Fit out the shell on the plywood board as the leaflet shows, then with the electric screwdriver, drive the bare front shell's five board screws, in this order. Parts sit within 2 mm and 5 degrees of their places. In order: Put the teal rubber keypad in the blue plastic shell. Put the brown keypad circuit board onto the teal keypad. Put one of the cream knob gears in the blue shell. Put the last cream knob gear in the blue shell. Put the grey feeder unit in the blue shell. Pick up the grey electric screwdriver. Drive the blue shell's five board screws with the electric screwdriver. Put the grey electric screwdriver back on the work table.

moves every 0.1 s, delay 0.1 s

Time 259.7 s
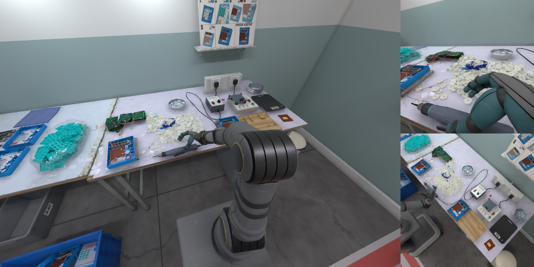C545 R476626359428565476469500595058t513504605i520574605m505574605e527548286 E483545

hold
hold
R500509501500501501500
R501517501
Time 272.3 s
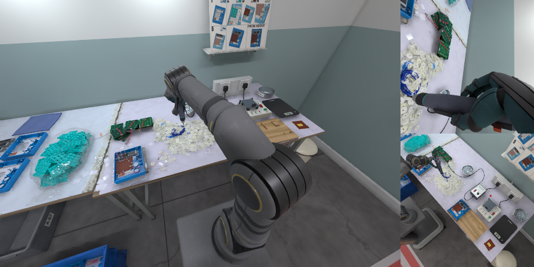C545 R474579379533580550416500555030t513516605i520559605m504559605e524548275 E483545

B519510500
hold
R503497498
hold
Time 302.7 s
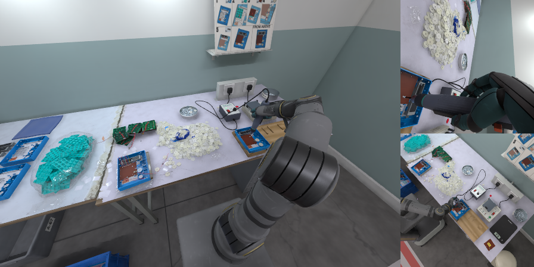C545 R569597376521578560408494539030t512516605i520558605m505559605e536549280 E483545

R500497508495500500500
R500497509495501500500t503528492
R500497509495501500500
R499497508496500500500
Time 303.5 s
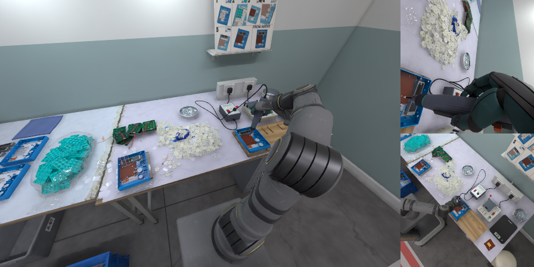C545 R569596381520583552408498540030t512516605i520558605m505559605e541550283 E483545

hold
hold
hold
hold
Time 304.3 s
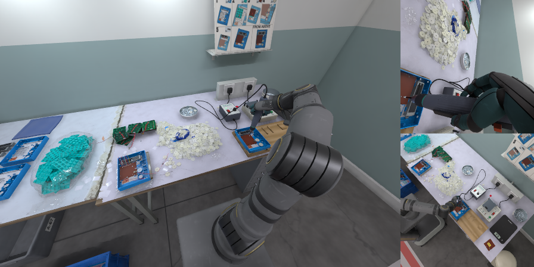C545 R569596381520583552408497540030t512516605i520558605m505559605e542551284 E483545

hold
hold
hold
hold
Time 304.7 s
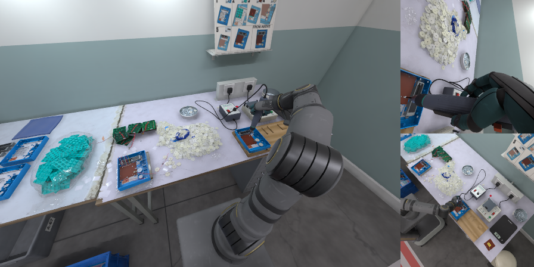C545 R569596381520583552408497540030t512516605i520558605m505559605e542551284 E483545

hold
hold
hold
hold
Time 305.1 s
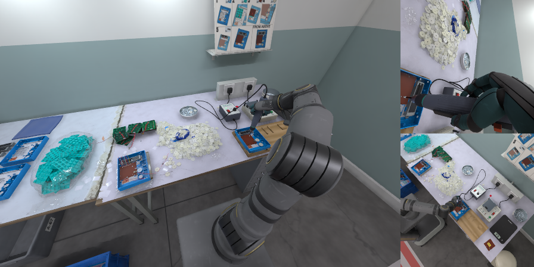C545 R569596381520583552408497540030t512516605i520558605m505559605e542551284 E483545

hold
hold
hold
hold
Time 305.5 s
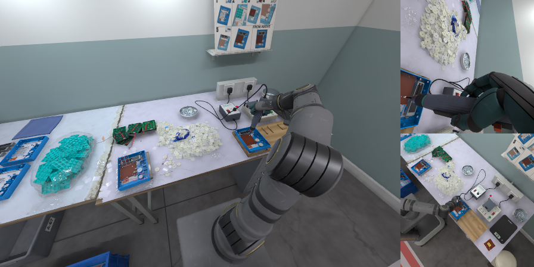C545 R569596381520583552408497540030t512516605i520558605m505559605e542551284 E483545

hold
hold
hold
Rt504528492m500487495
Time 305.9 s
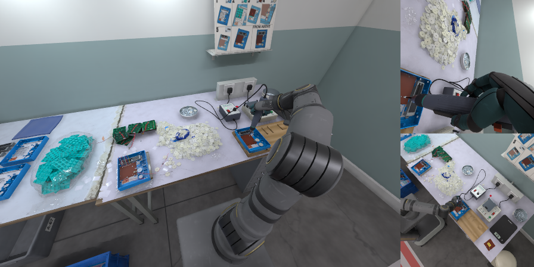C545 R569596381520583552408497540030t512516605i520558605m505559605e542551284 E483545

hold
hold
hold
hold
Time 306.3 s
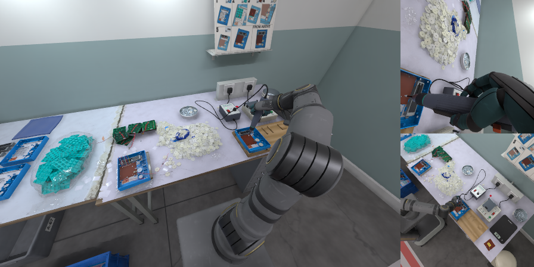C545 R569596381520583552408497540030t514515605i520558605m505558605e542551284 E483545

hold
hold
Rt501529491m500488495
hold
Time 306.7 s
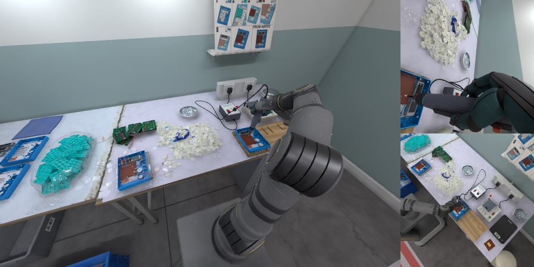C545 R569596381520583552408497540030t514515605i520558605m505558605e542551284 E483545

hold
hold
hold
hold
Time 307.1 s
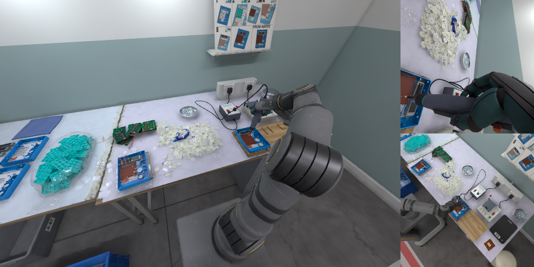C545 R569596381520583552408497540030t513515605i520558605m505558605e542551284 E483545

hold
hold
hold
hold
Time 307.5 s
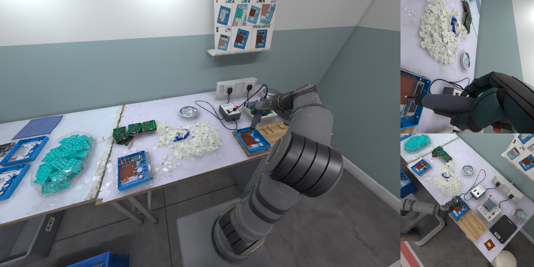C545 R569596381520583552408497540030t513515605i520558605m505558605e542551284 E483545

hold
hold
hold
hold
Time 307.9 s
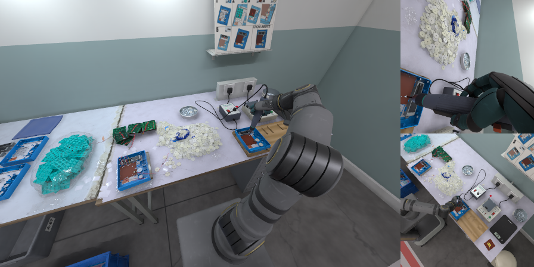C545 R569596381520583552408497540030t513515605i520558605m505558605e542551284 E483545

hold
hold
hold
hold
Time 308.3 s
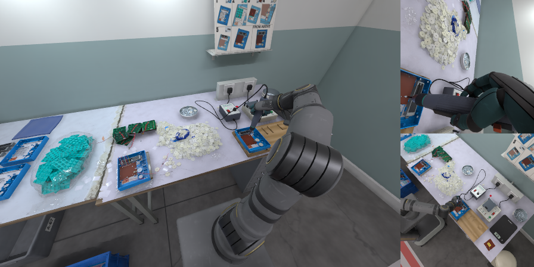C545 R569596381520583552408497540030t513515605i520558605m505558605e542551284 E483545

hold
hold
hold
hold
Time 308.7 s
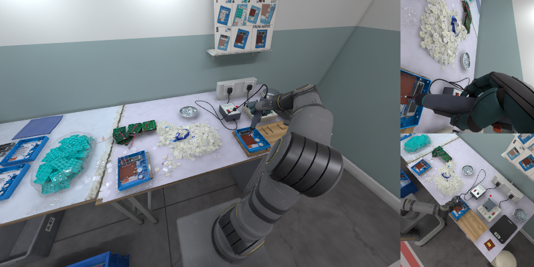C545 R569596381520583552408497540030t513515605i520558605m505558605e542551284 E483545

hold
hold
Rt501528491i498486496
hold
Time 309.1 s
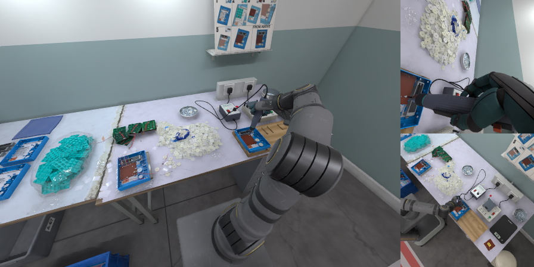C545 R569596381520583552408497540030t513515605i520558605m505558605e542551284 E483545

hold
hold
hold
hold
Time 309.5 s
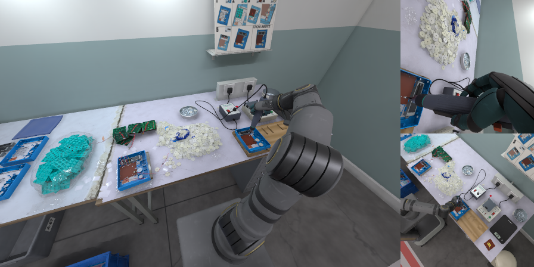C545 R569596381520583552408497540030t512516605i520558605m505558605e542551284 E483545

hold
hold
hold
hold
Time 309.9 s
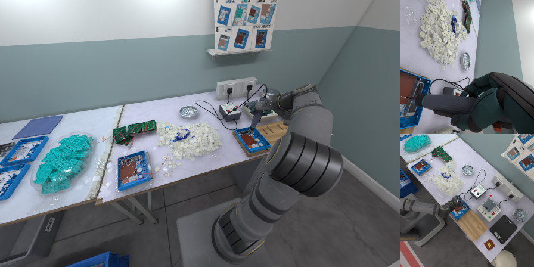C545 R569596381520583552408497540030t512516605i520558605m505558605e542551284 E483545

hold
hold
hold
hold
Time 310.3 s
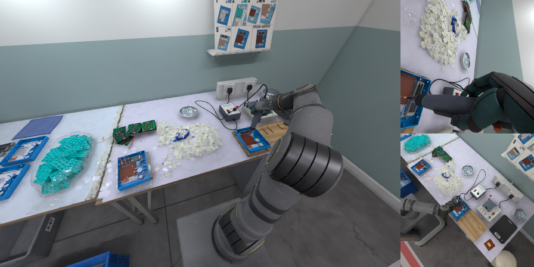C545 R569596381520583552408497540030t512516605i520558605m505558605e542551284 E483545

hold
hold
hold
hold
